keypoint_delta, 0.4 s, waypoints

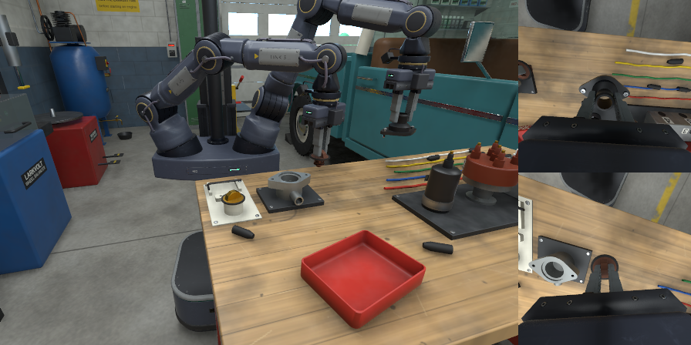R 161 247 689, -1 100 0, 79 1 61, 12. L 380 170 736, 0 100 0, 96 0 27, 34. Base. Camera 1187, 0 41 91, 100 0 0

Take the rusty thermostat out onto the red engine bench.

R506548505509501513494501491 L499500500492499497510500502
